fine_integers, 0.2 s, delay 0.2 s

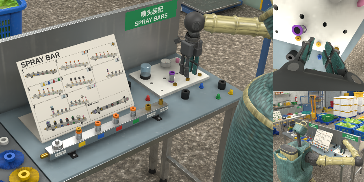R 653 -353 64, 1 0 -100, -14 -99 0, 36. Base. Camera -344 1092 1050, 56 -63 -54, -72 -69 4
65314,-35254,6359,31319,-2186,119,3561,0,0,0

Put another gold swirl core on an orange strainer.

65295,-35276,4358,31317,-2186,120,3561,3,0,4
